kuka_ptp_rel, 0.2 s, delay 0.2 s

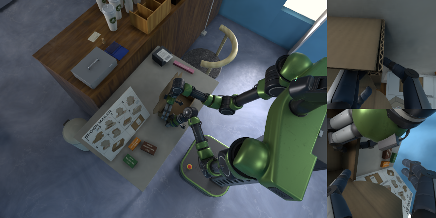R joints -20 13 99 10 -100 -85, 509 67 922, -10 78 -62, -33 56 76, 114, tips 0 -77 140, 12 54 147, -12 54 147. L joints -39 -2 99 -48 -98 -50, 482 51 810, 50 -4 -87, 6 100 -1, 5, tips 0 9 143, 12 -15 146, -12 -13 146. Torso joints 633. Base. Camera 284 496 2170, 19 -34 -92, -83 -56 4

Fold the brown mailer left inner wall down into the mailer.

R: PTP_REL {A1 2.66, A2 -2.70, A3 4.85, A4 -4.19, A5 -1.83, A6 -2.49}
R: GRIP(94.8)
R: SET_thumb({thumb_x 0.0, thumb_y -5.0, thumb_z -0.3})
R: SET_index({index_x 0.0, index_y 2.9, index_z 0.0})
R: SET_middle({middle_x 0.0, middle_y 3.9, middle_z 0.0})
L: PTP_REL {A1 0.03, A2 0.08, A3 -0.06, A4 0.00, A5 -0.01, A6 -0.05}
L: GRIP(18.7)
L: SET_thumb({thumb_x 0.0, thumb_y 6.0, thumb_z 0.7})
L: SET_index({index_x 0.0, index_y -4.9, index_z 0.2})
L: SET_middle({middle_x 0.0, middle_y -5.8, middle_z -0.2})
